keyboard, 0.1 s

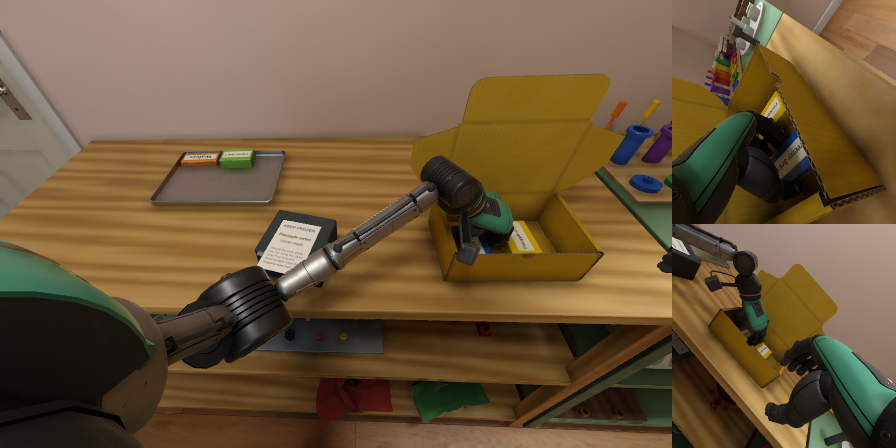R 390 309 183, -2 94 35, -28 -34 89, 55, tips 15 12 124, 21 82 125, 4 82 126, -13 82 122, -27 85 109. L 254 460 402, 0 94 35, -100 0 1, 52, tips 15 -11 125, 21 -79 126, 4 -78 126, -13 -71 121, -28 -90 109. Base. Head 27 41. Camera 1340, -3 71 70, 100 4 0

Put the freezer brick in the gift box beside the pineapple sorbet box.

R> x1 L> r2 index 0 -1 0 middle 0 -1 0 ring 0 -2 0 little 0 -1 -1
